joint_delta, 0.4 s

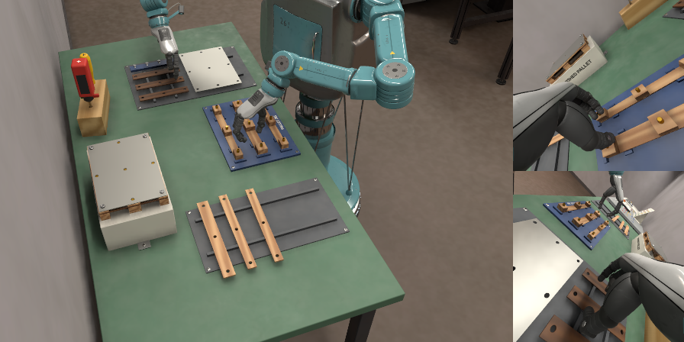R joints 92 76 -98 116 103 -46 -34, 426 -273 56, 0 0 -100, 44 90 0, 38, tips 16 12 113, 15 87 124, 6 44 75. L joints 88 47 -93 124 44 -71 71, 478 139 64, 0 0 -100, -97 24 0, 39, tips 16 -20 124, 21 -73 125, 4 -74 125. Torso joints 291. Base. Camera 1260 934 1016, -51 -50 -70, -70 71 0

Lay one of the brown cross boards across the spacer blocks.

R480515507454548492416487t500506493i501487483m500500501 L500500500500500500500501t500500500i500500500m500500500 B500500500
